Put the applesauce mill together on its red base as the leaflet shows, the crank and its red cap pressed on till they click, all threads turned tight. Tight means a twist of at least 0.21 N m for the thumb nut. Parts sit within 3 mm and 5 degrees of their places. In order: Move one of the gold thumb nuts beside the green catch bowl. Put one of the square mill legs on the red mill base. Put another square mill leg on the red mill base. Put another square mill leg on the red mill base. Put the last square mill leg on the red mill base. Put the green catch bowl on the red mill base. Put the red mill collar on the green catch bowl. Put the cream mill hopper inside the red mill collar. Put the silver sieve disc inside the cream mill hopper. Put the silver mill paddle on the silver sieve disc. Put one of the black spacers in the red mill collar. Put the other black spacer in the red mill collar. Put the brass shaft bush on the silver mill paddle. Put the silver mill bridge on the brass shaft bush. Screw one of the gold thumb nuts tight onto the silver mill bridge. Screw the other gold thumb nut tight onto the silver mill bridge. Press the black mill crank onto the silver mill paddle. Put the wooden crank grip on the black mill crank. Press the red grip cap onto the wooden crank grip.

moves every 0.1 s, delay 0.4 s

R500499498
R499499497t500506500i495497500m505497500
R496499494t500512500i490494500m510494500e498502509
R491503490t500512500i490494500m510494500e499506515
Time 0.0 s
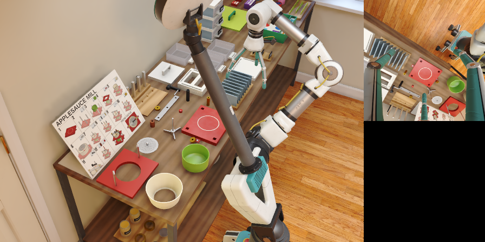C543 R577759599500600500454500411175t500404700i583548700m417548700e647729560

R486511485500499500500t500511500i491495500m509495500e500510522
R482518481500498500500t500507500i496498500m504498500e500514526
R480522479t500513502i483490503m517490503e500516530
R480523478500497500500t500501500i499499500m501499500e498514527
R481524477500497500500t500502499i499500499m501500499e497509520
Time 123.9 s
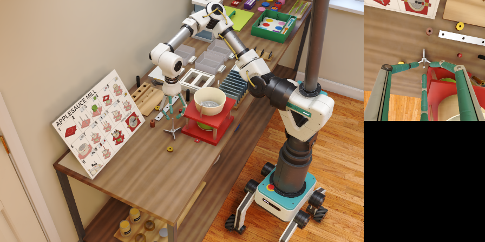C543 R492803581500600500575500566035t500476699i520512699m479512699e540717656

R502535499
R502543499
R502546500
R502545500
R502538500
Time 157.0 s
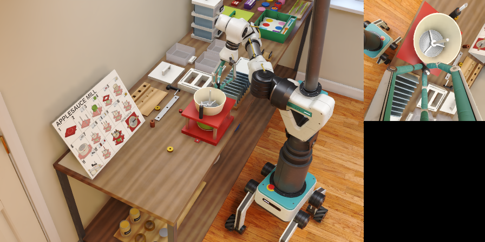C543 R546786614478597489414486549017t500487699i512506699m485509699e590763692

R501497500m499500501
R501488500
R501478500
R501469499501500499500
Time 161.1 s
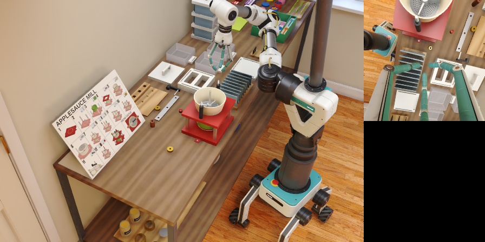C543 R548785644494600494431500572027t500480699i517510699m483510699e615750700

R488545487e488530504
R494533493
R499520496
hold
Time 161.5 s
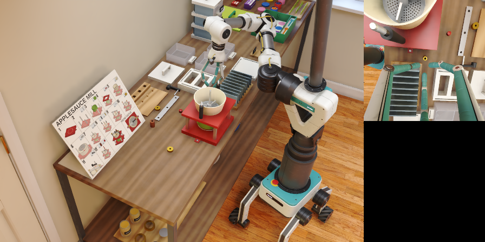C543 R539804637490599491442501582027t500480699i517510699m483510699e611755701

hold
hold
hold
hold
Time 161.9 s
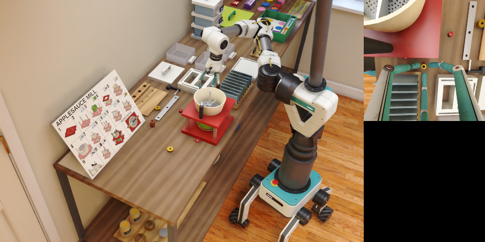C543 R537815634488599490445502584027t500480699i517510699m483510699e608763702

hold
R501505500500501500500
R501512500
R502516500
R502516500t500503500i499499500m502499500
R502511500t500505500i497498500m504497500
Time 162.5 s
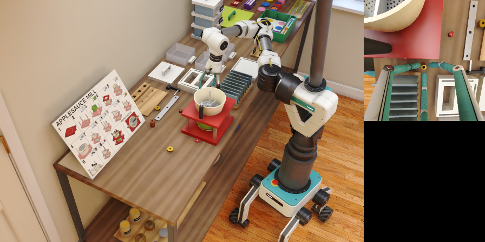C543 R537816634488599490445502584027t500480699i517510699m483510699e608763702

R501506500t500505500
Rt500505500i497498500m504497500
R501500500t500505500i497498500m504498500
Rt500505500i497498500m504498500
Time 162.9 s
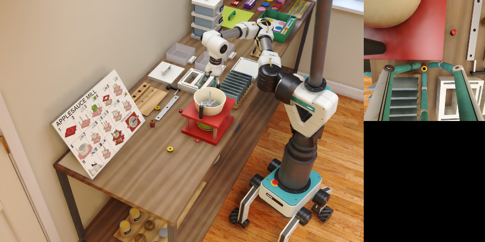C543 R537821634488599490446502584024t500482699i517510699m484510699e609764702

Rt500499500i497498501m500500499
Rt500501499i500501500m501499499
Rt500506498i495498498m506496498
Ri495497497m507496498
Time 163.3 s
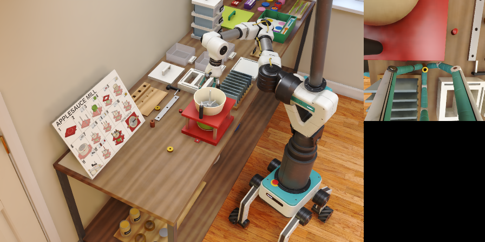C543 R537822634488599490446502584014t500488700i513507699m489507700e609764702

Rm507496498
Rt500504499i495497498m507495498
Rt500503499i496498499m506496498
R501497500
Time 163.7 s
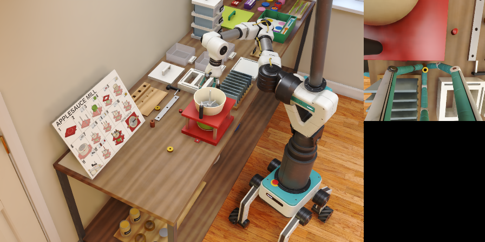C543 R537822634488599490446502584012t500490699i512507699m489507699e609764702

R501487500t500504499
R501473501e496498500
R501456503
R502443505
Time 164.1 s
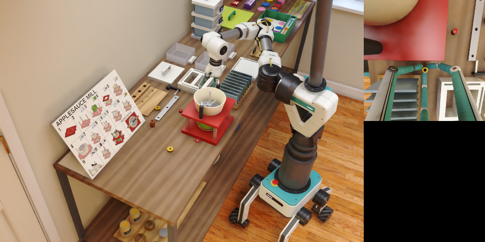C543 R537822634488599490446502584012t500489699i512506699m489507700e609764702

R502435506
R503431504499501500500t500505498i494498498m507495497
R504430499m508495497
R505430493500501500500i494497498
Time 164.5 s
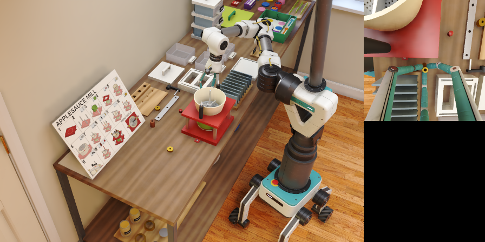C543 R536814635488599490446502584012t500489699i512507699m489507700e608763702

R506432486
R506434478
R506439469500501500500
R505444461
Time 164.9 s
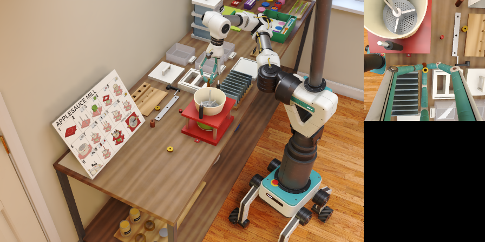C543 R537792636488599490447502585011t500490699i512507699m489507699e605756701

R503452451
R500461444500501500500
R497472438
R494483436499501499500e468453469
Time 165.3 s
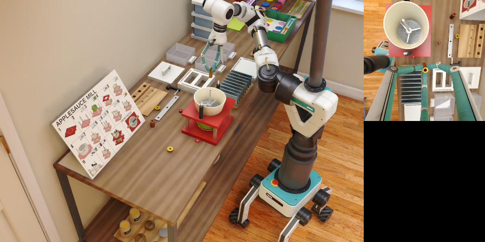C543 R538772629488599490447502585011t500490699i512507699m489507699e597744699

R491495440e472460470
R490504449
R493511466
R496514482i494498499m509495497
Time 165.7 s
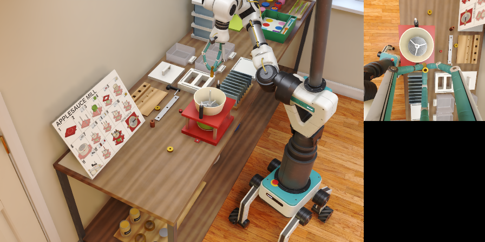C543 R538760611488599491448501586011t500490699i512507699m489507699e585728691

R500510493499500501500
R501505498
hold
hold
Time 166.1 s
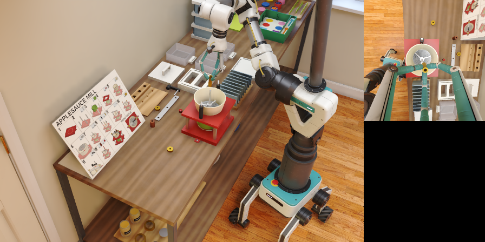C543 R535761597489599491449502586011t500490699i512507699m489507699e578715682

hold
hold
hold
hold
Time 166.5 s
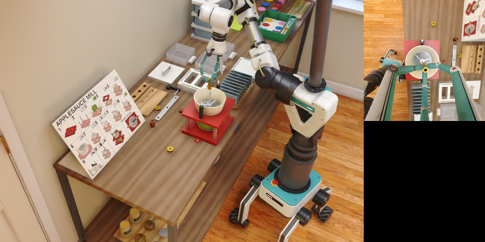C543 R534764595488599490449502586011t500490699i512507700m490507700e576716682

hold
R503501497504500500500
R505503495507500500500
R505505495508500500500
R505506496506500500500
R503506498
R502506499
R502504500
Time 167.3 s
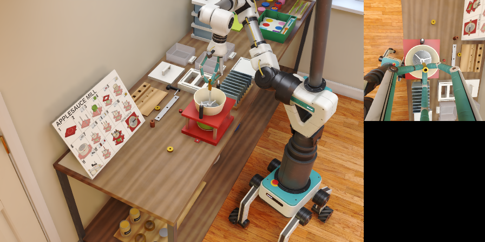C543 R535765595488599495449499586011t500490699i512507700m490507700e576713680

R502502500
hold
hold
R502508500
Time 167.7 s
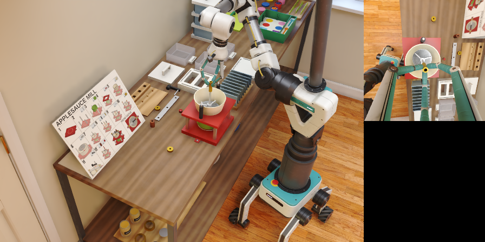C543 R535767594488599499449495586011t500490699i512507700m490507700e576710677

R502518500
R502528500e493510505
R501533500e493511505
R501535500e491513505
R502534500
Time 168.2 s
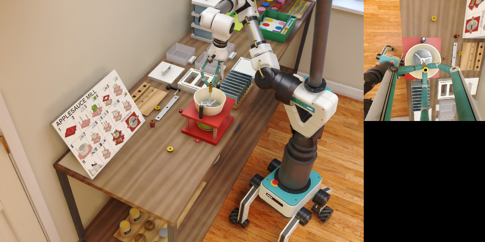C543 R535768594488599498449495586011t500490699i512507700m490507700e575711678

R502528500
R502520499
R502511499
hold
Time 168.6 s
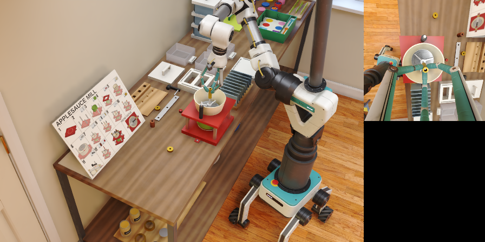C543 R535778594488599499449495586011t500490699i512507700m490507700e574714679

Rt500504499i493498497m508494496
hold
hold
Rt500502500i497499500m504497499
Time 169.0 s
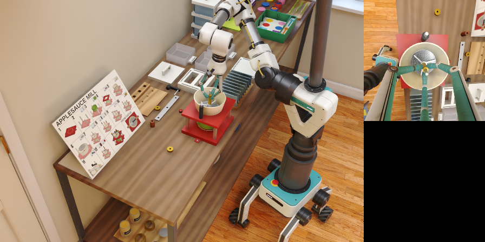C543 R535786594488599498449495586011t500490699i512507700m490507700e571717680

Rt500501500i500500501m500500501
Rt500499499i501500500m499501500
Rt500498500i501501500m499501500
Rt500497500i502501500m498501500
Rt500497500i502502500m498501500
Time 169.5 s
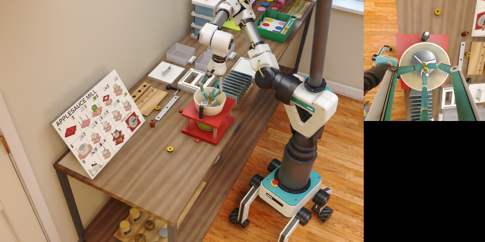C543 R535786594488599498449495586012t500490699i512507700m490507699e571717680

Rt500495500i503502500m497501500
Ri501501500m497501500
Rm498500500
Rt500499500
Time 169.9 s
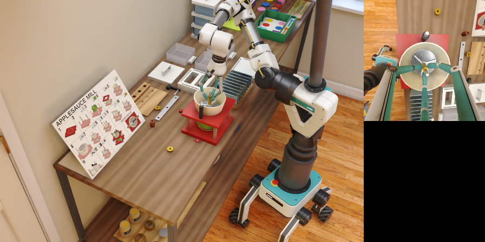C543 R535787594488599498449495586017t500487699i514508700m488509700e571717680

R501492500
R501480500
R501469500
R501464499501500498500
R500465499501500495500
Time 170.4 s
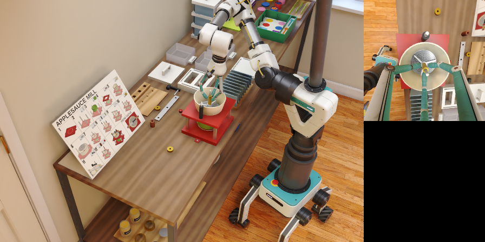C543 R535787594488599498449495586023t500482699i516509700m484509700e571717680

R499470499501500490500
R499478499501500489500
R500487500
hold
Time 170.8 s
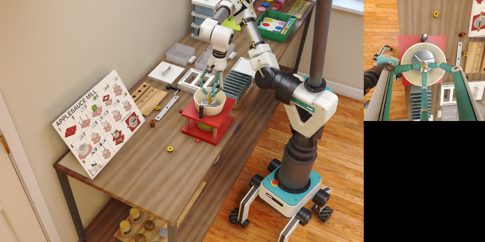C543 R535779594488599499449495586023t500482699i516509700m484509700e573715679

hold
hold
hold
Rt500499500i501500500m499500500
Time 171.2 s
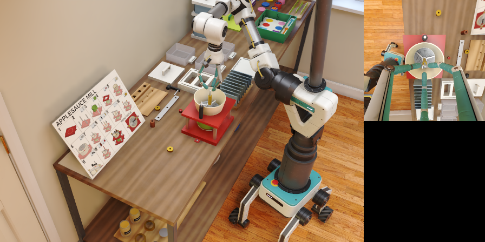C543 R535772594499600500449499586023t500482699i516509700m484509700e570712676

Rt500488503i510505503m490506503
Rt500463506i532518506m468518506
Rt500446504i552530503m448530503
Rt500445497i553531496m447531496
Rt500461494i535520493m465520493
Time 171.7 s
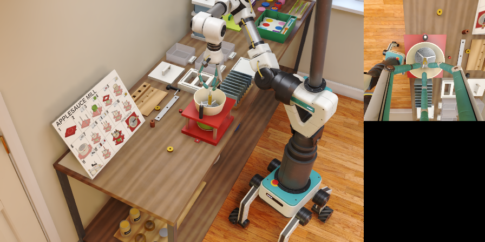C543 R535771594500600500449500586025t500481699i516510700m484509700e570712676

hold
hold
hold
R495497503500502500500t500503500i497498500m503498500e500500500
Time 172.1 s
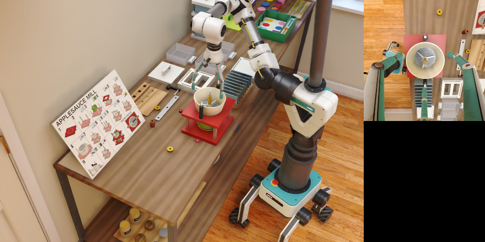C543 R535771594500600500449500586143t500424704i568539704m432539704e570712676

R488495507500503500500t500508500i492496500m508496500
R479496512500505500500t500512500i489494500m511494500
R473498516500507500500t500511500i490494500m510494500
R469502519500509500500t500511500i490494500m510494500
R468505520500510500500t500511500i490494500m510494500
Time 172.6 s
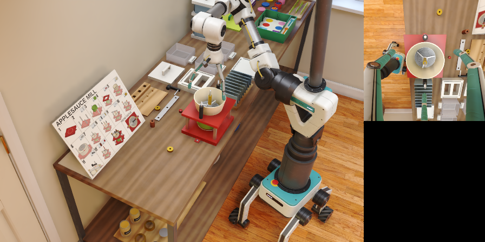C543 R535771594500600500449500586175t500405700i582547699m418547699e570712676

R469509521500511500500t500511500i490494500m511494500e496508504
R471513521501511500500t500511500i490494500m511494500
R473518521501512501500t500511500i490494500m511494500
R475522520501512501500t500511500i490494500m511494500
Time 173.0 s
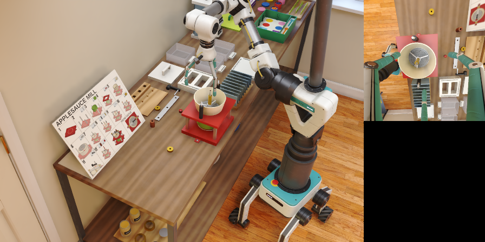C543 R527771599500600500455500589145t500421700i568539700m432539699e569713677

R478525519500511501500t500511500i489494500m511494500
R480528518500510501500t500511500i489494500m510494500
R482530517500510501500t500512500i490494500m510494500
R483532515500510500500t500512497i490494492m510494490
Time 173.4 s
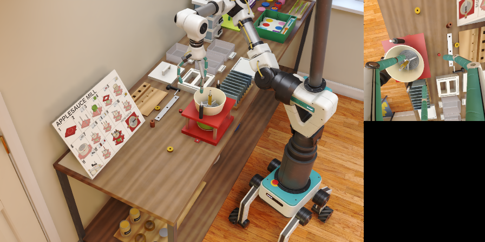C543 R517775606501600500466500594114t500436700i555532699m446531699e568715678

R484533514501509500500t500512485i490494482m510494480
R485533513501508500500t500512475i490494473m510494471
R485534513500507501500t500509476i497498487m503498487
R485534512500507501500t500504487i497499488m502499490
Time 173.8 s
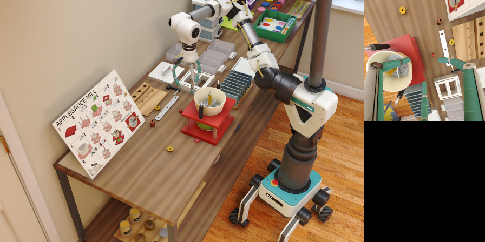C543 R510784611500600500478500597083t500451700i541524699m459524699e567719680

R485534512500506501500t500502500i497498497m503498497
R484534511500506501500t500508500i489494493m511494492
R484534511500505500500t500502498i499499500m501499500
R484533511500504500500t500498495i503502498m496502500
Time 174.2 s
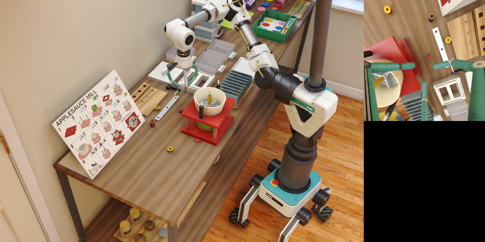C543 R504795616501600500487500599050t500468675i528516674m473515672e566722681

R483533511501504500500
R482533511t500498498m497502499
R481533510500503501500
R481533511
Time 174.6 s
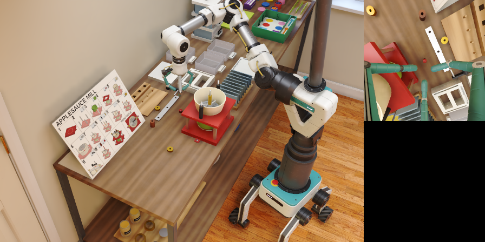C543 R499806620501600500494500600036t500474671i521512669m480512667e563726682

R481532510500502501500
R482530510
R487527507
R492522504
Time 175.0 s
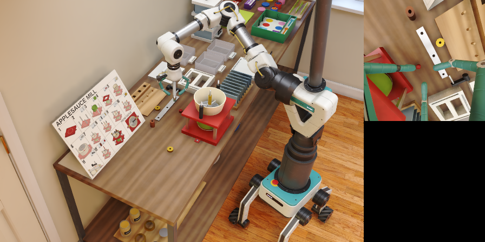C543 R493817623501600500497500600048t500470668i526515668m474515668e559729682

R497515502
hold
hold
hold
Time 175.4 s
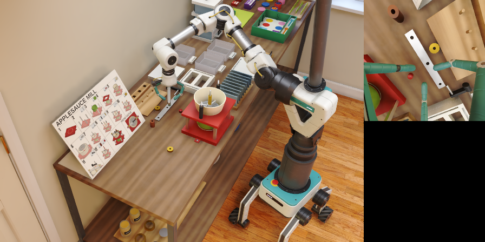C543 R487827626501600500499500600048t500470668i526515668m474515667e555734681

hold
hold
hold
R501507499
